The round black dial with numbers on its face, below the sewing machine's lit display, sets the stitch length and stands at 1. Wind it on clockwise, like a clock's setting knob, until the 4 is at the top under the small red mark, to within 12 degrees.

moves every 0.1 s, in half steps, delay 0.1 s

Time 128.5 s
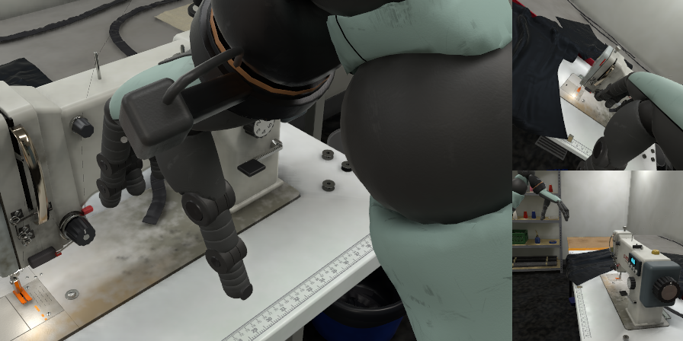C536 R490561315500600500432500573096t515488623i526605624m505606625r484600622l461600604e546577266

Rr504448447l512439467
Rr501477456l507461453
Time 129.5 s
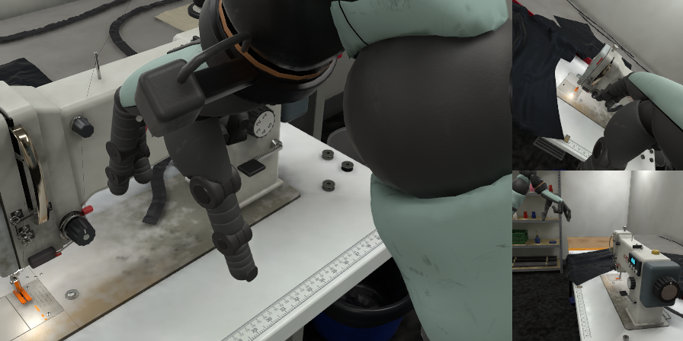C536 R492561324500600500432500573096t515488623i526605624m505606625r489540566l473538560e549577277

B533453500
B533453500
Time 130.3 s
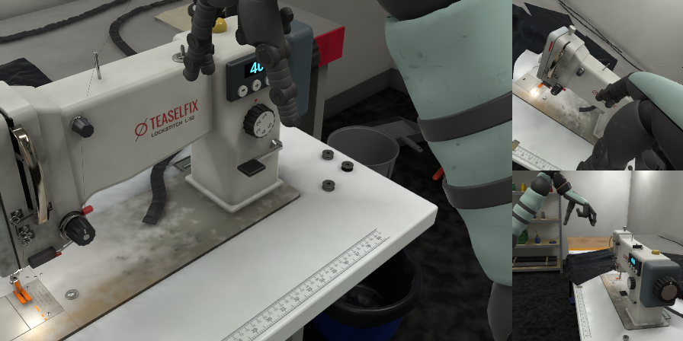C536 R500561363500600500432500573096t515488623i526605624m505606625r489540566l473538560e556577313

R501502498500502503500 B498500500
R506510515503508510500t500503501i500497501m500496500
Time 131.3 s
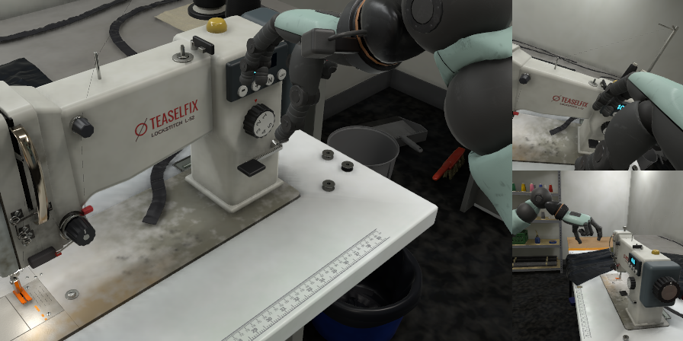C536 R508577384460589522472466590060t515509625i524584626m505584625r489540566l473538560e580587291

R534562571524534528500t500501500i500499500m500498500r500499500l500500499
R530558566526532525500i500500499m500499500r500500501
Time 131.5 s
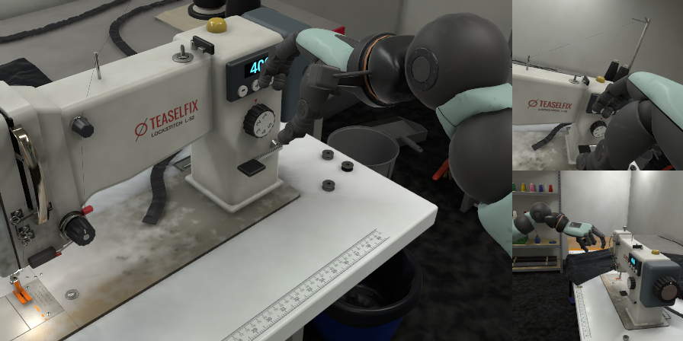C536 R512584392454582534488457589054t515514624i524583625m505583625r489540565l473538559e583588287

R526556562527528521500t500498500i500499500m500499500r500500501l500500501
R522552557525524517500m500499500
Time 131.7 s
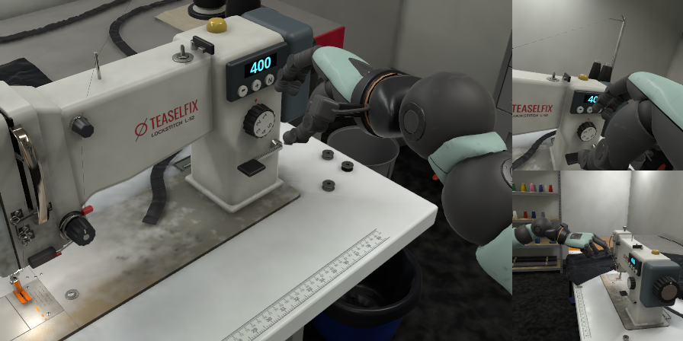C536 R515590400451574547503448585056t515512625i524583625m505582625r489540566l473538559e585588286

R518546552523522513500t500501500
R516536542520518507500
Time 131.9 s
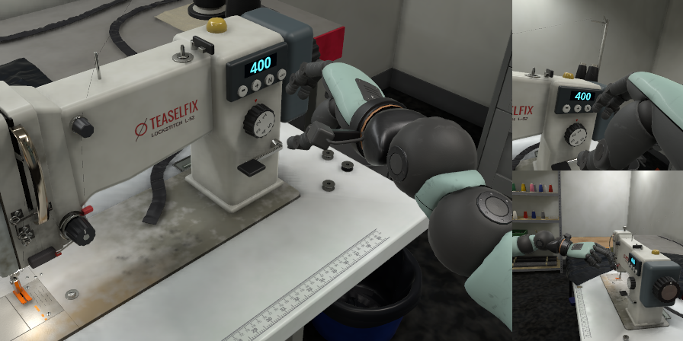C536 R517595406452566557513441579053t515513624i524582625m505581625r489540566l473538559e584588287

R511526531516512505500
R507516518509506502500
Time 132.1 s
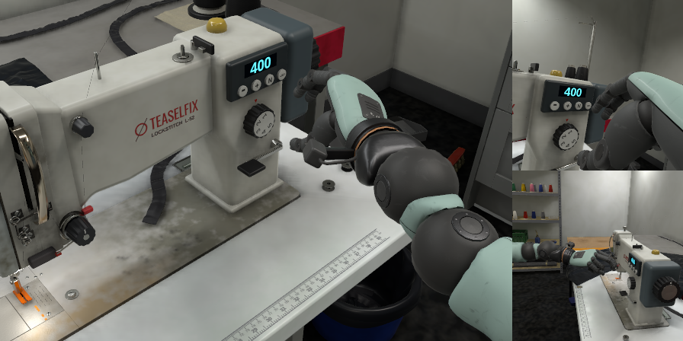C536 R519598411454561565519436574053t515513624i524581625m505581625r489540566l473538560e582588289

R501504506503502500500
hold
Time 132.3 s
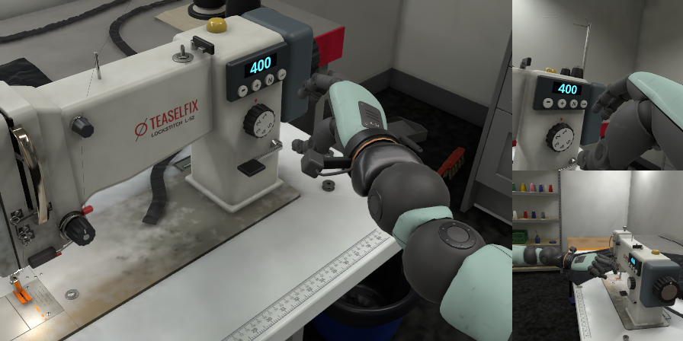C536 R520600412455559567520434572053t515513624i524581625m505581625r489540566l473538560e582588289

R500500500
hold
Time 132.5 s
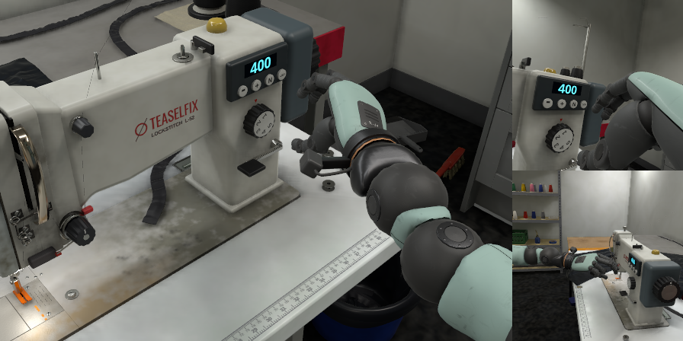C536 R520600412455559567520434572053t515513624i524581625m505581625r489540566l473538560e582588289

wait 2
R499500502
hold
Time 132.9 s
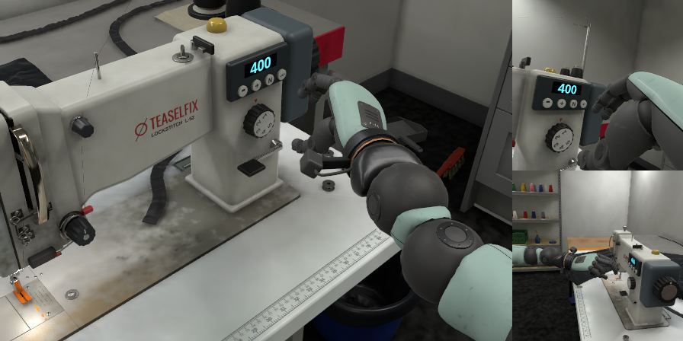C536 R519600412455559567520434572053t515513624i524581625m505581625r489540566l473538560e582588289

hold
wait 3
R500498500e500510500
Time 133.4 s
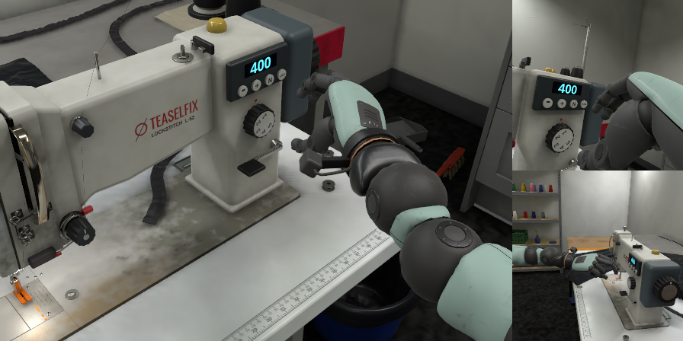C536 R519600413455559567520434572053t515513624i524581625m505581625r489540566l473538560e582588289

Re500520500
Re500526500
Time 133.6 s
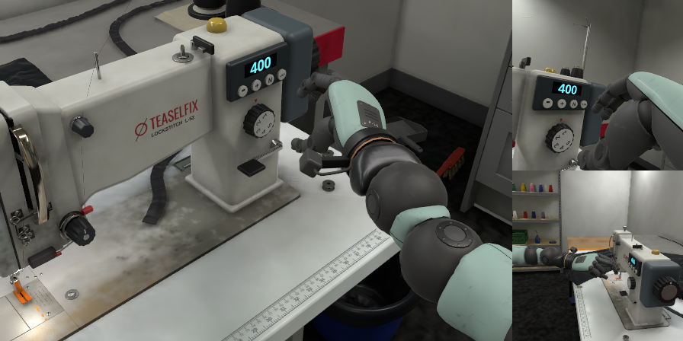C536 R519599413455559567520434572053t515513624i524581625m505581625r489540566l473538560e582590289

Re499528502
Re499532502
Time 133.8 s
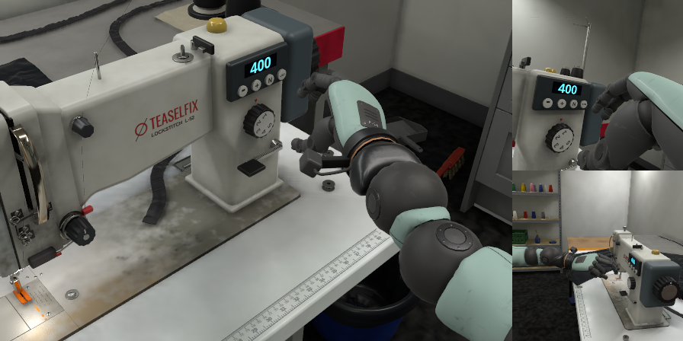C536 R519599413455559567520434572053t515513624i524581625m505581625r489540566l473538560e582593289

Re498538503
Re498540503
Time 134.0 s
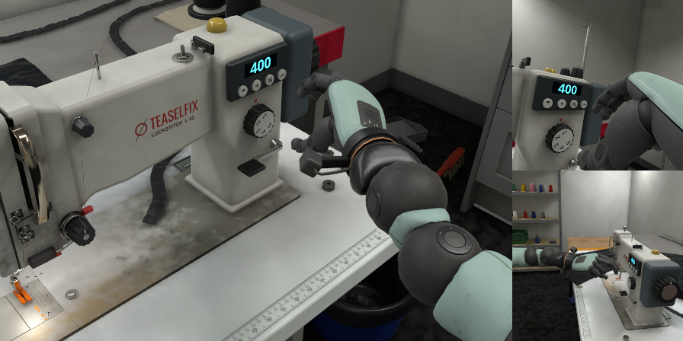C536 R519599413455559567520434572053t515513624i524581625m505581625r489540566l473538560e582597290

Re496540505
Re496540505
